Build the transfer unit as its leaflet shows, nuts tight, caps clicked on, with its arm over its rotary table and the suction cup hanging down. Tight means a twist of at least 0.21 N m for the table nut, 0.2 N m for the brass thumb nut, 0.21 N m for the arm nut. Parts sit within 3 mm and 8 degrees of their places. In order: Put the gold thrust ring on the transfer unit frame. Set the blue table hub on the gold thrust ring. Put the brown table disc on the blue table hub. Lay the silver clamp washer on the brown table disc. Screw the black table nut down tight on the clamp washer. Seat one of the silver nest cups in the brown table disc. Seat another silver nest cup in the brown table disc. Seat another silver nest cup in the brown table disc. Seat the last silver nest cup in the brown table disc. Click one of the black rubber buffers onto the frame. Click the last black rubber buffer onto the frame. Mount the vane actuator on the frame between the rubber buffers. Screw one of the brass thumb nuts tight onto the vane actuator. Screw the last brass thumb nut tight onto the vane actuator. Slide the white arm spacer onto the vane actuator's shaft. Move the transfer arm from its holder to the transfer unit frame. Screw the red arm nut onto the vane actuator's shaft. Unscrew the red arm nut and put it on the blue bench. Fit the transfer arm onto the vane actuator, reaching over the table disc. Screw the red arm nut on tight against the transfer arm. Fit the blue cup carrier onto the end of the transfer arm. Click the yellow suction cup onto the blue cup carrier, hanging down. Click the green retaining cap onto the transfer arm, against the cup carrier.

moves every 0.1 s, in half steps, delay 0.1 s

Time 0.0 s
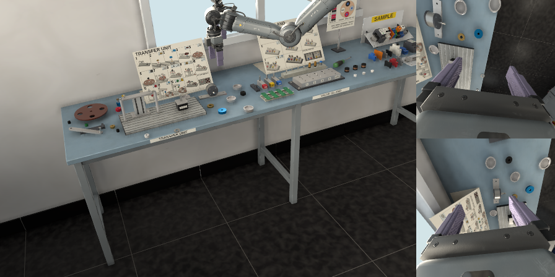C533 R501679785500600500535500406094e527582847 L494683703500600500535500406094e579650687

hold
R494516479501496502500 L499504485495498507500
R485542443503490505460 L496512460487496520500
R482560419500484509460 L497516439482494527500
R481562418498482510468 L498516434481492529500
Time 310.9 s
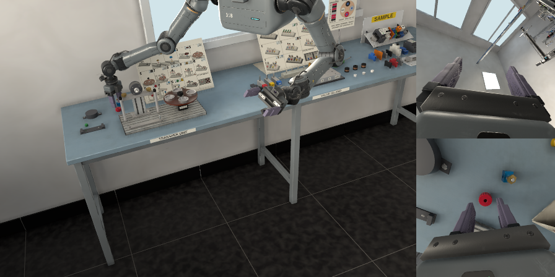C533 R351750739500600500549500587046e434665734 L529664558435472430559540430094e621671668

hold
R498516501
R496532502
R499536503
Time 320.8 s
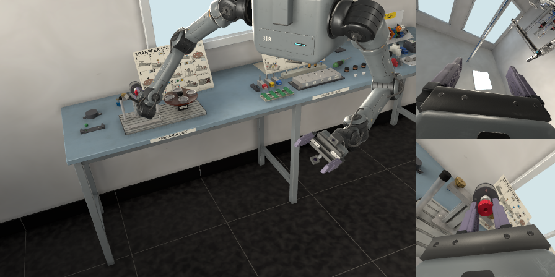C533 R391716706465500594557421522031e461646681 L560664476435472430559540430094e652671586

R498500505465500596500
R498500505464500598500
R498500505464500598500
R498500505464500598500
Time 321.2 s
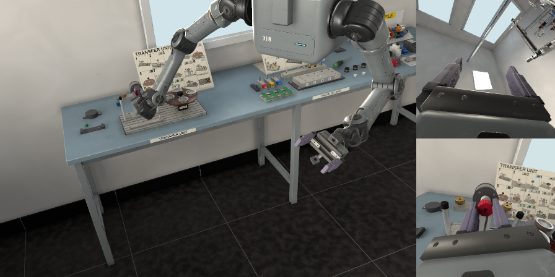C533 R391716706465500594593486535031e462647681 L560664476435472430559540430094e652671586

R498500505464500598500
R498500505464500598500
R498500505464500598500e505522479
R498500505462500599500
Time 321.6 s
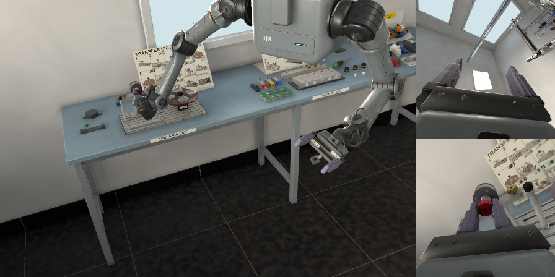C533 R391716706465500594575560528031e462650678 L560664476435472430559540430094e652671586

R496500504462500599500
R496500504464500598500
R496500504464500598500
R496500504462500599500
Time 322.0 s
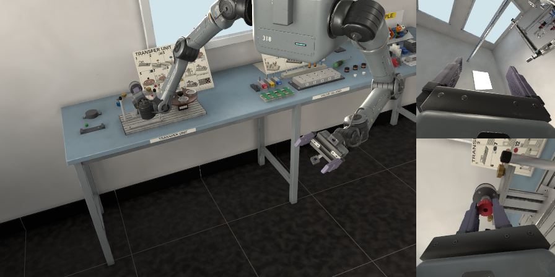C533 R391716706465500594512599505031e464655673 L560664476435472430559540430094e652671586

R496500504462500599500
R496498504464500598500
R497498504464498598500
R497498504464498598500
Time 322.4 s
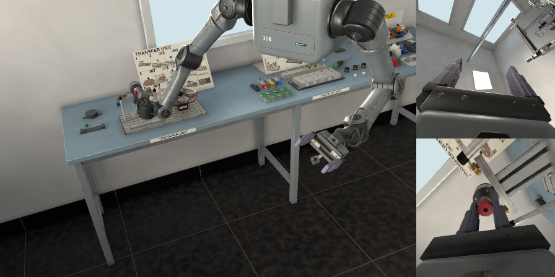C533 R391716706465500594443579478031e467662666 L560664476435472430559540430094e652671586

R497498504464500598500
R497498504464500598500
R497498504464500598500
R497498504464500598500e504510482
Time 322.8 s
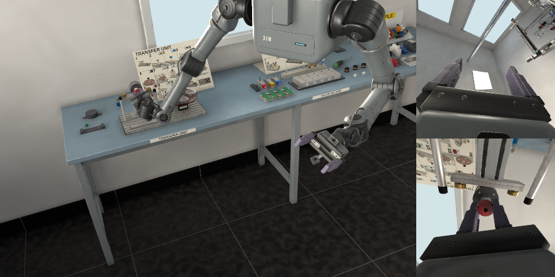C533 R391716706465500594407512465031e469666659 L560664476435472430559540430094e652671586

R498498505466500597500
R498498505466500597500
R498498505464500598500
R498498505463500597500
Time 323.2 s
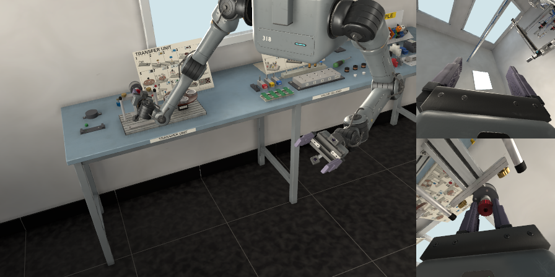C533 R391716706465500594427438472031e470668656 L560664476435472430559540430094e652671586

R498498505465500596500e501504488
R498498505467500590510
R498500505479500557508
hold
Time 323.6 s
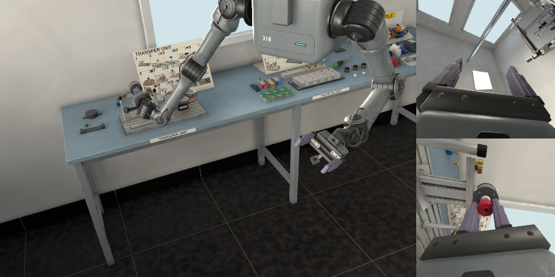C533 R391716706465500594477403491031e471669653 L560664476435472430559540430094e652671586

hold
hold
R500498500500500500500
hold
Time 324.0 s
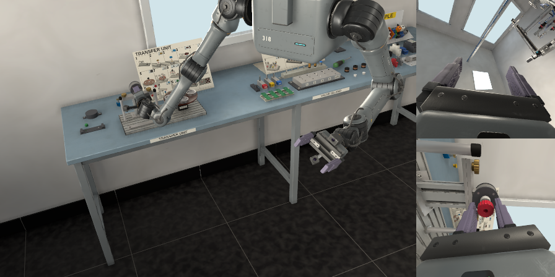C533 R391716707465500594478403492039e471669653 L560664477435472430559540430094e652671586

hold
hold
R498500501516500456500
R500500500531500415500
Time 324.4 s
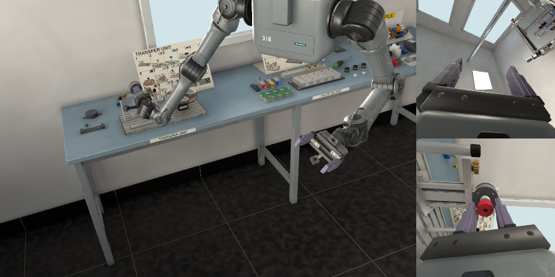C533 R391716707465500594466407487039e471669654 L560664476435472430559540430094e652671586

R500500500538500401500e497494517
R500502500537500399500
R500500500537502399500
R500500500538502401500e496492518
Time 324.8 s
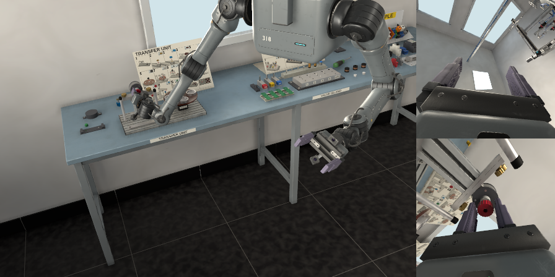C533 R391716707465500594413463467039e470667657 L560664476435472430559540430094e652671586

R500500500538500401500
R499500503537500399500
R500500500537500399500
R499500498537500399500
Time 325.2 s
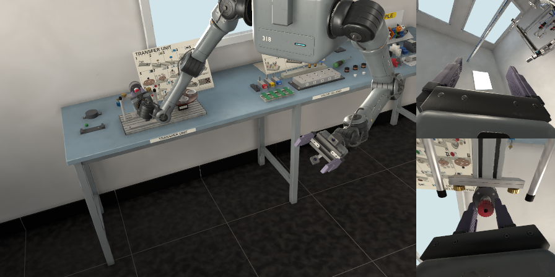C533 R391716707464500593415542468039e469665662 L560664476435472430559540430094e652671586

R500500500538502401500e487478529
R499498503538502401500
R499498503537500399500
R500500500535500400500
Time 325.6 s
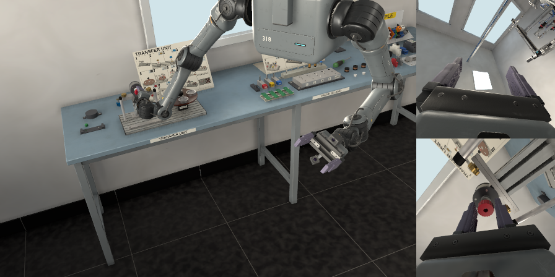C533 R390716707465500594471595489039e466660669 L560664476435472430559540430094e652671586

R500500500536502402500
R500500500538502401500
R500500500537500399500
R500500500535500400500
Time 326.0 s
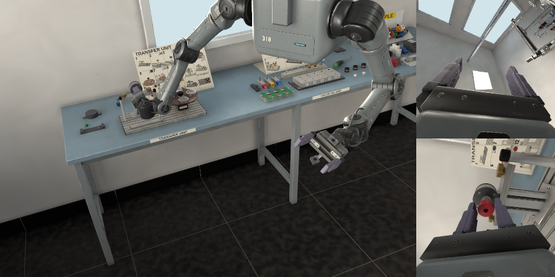C533 R391716707465500594545587517039e463653675 L560664476435472430559540430094e652671586

R498500501536500402500
R499500498538500401500
R500500500538500401500
R500500500535502400500
